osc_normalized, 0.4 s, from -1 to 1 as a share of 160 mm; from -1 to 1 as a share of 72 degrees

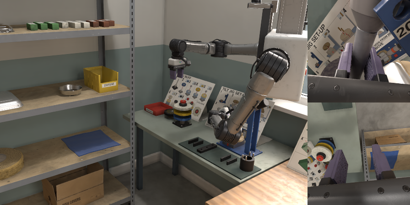R 559 -84 430, 0 1 -100, 41 91 1, 46. L 232 -254 193, -56 -83 -9, -44 38 -81, 24. Base. Camera -45 1590 888, 38 -86 -33, -91 -41 2

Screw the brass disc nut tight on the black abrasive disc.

[0.000, 0.000, 0.000, 0.000, 0.000, 0.000, 0.03, -0.002, 0.001, -0.041, 0.000, 0.000, 0.000, 1.00, 0.000, 0.000, 0.000]
